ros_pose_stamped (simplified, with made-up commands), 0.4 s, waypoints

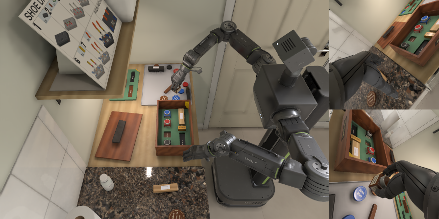R 545 -206 135, 20 -7 -98, 65 76 8, 35, tips 13 16 104, 20 63 105, 5 63 105, -8 34 48, -18 35 43. L 469 284 191, 0 0 -100, -97 25 0, 81, tips 13 10 103, 18 -89 104, 3 -90 105, -11 -90 102, -24 -88 86. Base. Camera 576 732 1088, 3 -63 -78, -100 -1 -3
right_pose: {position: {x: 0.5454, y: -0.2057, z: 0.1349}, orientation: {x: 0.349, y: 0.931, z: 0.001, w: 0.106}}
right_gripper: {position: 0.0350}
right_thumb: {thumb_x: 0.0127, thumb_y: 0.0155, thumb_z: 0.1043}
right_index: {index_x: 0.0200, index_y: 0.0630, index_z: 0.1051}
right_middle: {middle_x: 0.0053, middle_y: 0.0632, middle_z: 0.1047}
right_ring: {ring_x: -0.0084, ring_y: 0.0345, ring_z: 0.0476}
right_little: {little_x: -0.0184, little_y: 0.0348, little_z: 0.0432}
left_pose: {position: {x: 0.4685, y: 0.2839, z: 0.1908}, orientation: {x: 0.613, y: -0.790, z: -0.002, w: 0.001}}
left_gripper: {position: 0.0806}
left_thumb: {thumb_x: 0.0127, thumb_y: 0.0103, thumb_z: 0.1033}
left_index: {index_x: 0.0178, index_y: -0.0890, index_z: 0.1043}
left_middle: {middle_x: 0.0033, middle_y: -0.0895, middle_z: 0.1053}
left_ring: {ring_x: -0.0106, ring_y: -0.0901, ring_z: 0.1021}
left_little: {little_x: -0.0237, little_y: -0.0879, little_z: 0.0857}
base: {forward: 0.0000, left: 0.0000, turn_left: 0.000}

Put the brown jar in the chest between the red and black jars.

right_pose: {position: {x: 0.5750, y: -0.0688, z: 0.1332}, orientation: {x: 0.171, y: 0.978, z: 0.014, w: 0.115}}
right_gripper: {position: 0.0206}
right_thumb: {thumb_x: 0.0138, thumb_y: 0.0365, thumb_z: 0.0991}
right_index: {index_x: 0.0190, index_y: 0.0525, index_z: 0.1030}
right_middle: {middle_x: 0.0050, middle_y: 0.0528, middle_z: 0.1017}
right_ring: {ring_x: -0.0084, ring_y: 0.0355, ring_z: 0.0465}
right_little: {little_x: -0.0178, little_y: 0.0341, little_z: 0.0438}
left_pose: {position: {x: 0.4684, y: 0.2844, z: 0.1906}, orientation: {x: 0.613, y: -0.790, z: -0.001, w: 0.002}}
